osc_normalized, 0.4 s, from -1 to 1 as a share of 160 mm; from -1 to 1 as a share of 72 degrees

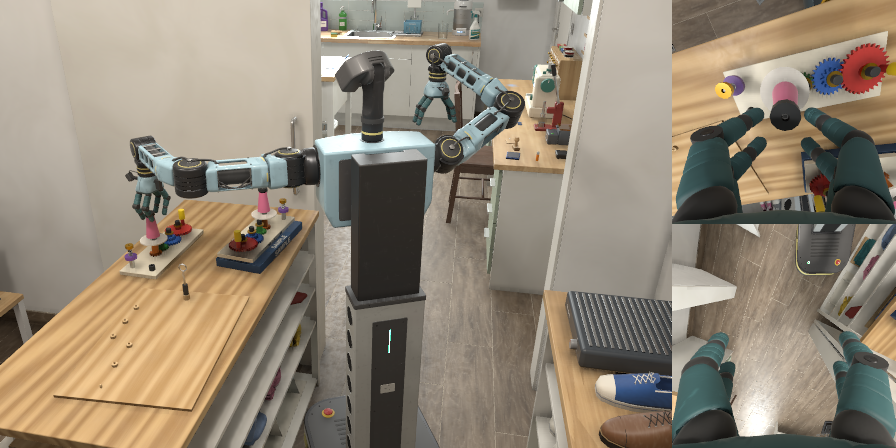R 392 -329 397, 0 0 -100, 0 100 0, 112, tips 19 -66 131, 19 66 131, -19 66 131, -19 -66 131. L 323 646 174, 0 0 -100, 75 -66 0, 41, tips 19 29 131, 19 -29 131, -19 -28 131, -19 28 131. Base. Camera -1524 480 979, 88 -21 -43, -23 -97 -1

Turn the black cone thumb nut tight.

[0.000, 0.000, 0.000, 0.000, 0.000, 0.000, -1.00, 0.000, 0.000, 0.000, 0.000, 0.000, 0.000, 0.000, 0.000, 0.000, 0.000, 0.000, 0.000, 0.096, -0.009, 0.003, 0.002, -0.003, 0.660, 0.27, 0.000, 0.000, 0.000, 0.000, 0.000, 0.000, 0.000, 0.000, 0.000, 0.000, 0.000, 0.000, 0.000, 0.000, 0.000]
